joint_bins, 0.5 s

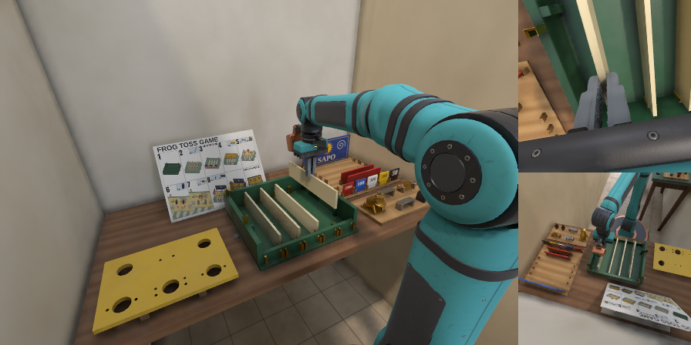R joints 16 -7 106 0 81 -15, 561 -144 970, 0 -1 -100, 2 100 -1, 7. Base. Camera -72 333 1354, 83 -36 -43, -43 -90 -6

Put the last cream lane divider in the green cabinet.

127 129 139 128 117 129 0 128 128 128
